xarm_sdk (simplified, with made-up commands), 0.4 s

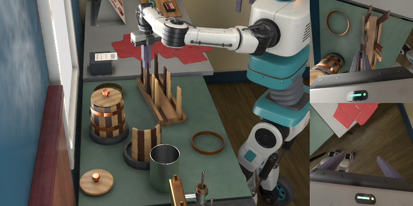R 381 -318 321, 0 0 -100, 0 -100 0, 128. L 513 314 205, 0 0 -100, -39 -92 0, 7. Base. Camera -516 1555 1130, 51 -64 -57, -78 -62 0
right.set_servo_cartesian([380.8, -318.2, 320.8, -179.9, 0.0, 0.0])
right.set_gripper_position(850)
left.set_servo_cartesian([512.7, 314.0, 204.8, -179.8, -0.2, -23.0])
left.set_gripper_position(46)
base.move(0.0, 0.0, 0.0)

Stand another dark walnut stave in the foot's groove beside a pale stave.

right.set_servo_cartesian([380.8, -317.7, 321.0, -180.0, 0.0, 0.0])
left.set_servo_cartesian([479.1, 386.7, 207.5, -179.9, -0.2, 15.5])
left.set_gripper_position(0)
base.move(-0.1, 0.0, 0.0)
